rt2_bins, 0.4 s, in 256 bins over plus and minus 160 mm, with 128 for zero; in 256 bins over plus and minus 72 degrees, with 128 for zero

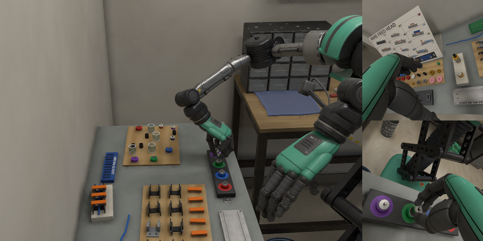R 378 -356 61, 1 0 -100, -80 60 -1, 8, tips 14 35 124, 24 59 125, 6 56 124, -10 42 58, -22 41 53. L 564 191 321, 0 0 -100, -100 0 0, 96, tips 15 12 123, 21 -106 124, 4 -106 125, -13 -107 122, -28 -104 102. Base. Camera 1029 693 827, -39 -79 -47, -90 44 0

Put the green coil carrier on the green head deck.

0 128 129 127 125 130 128 255 128 128 128 128 128 128 128 128 128 128 128 128 128 128 128 128 128 128 128 128 128 0 128 128 128 128 128 128 128 128 128 128 128 128 128 128 128 128 128 128
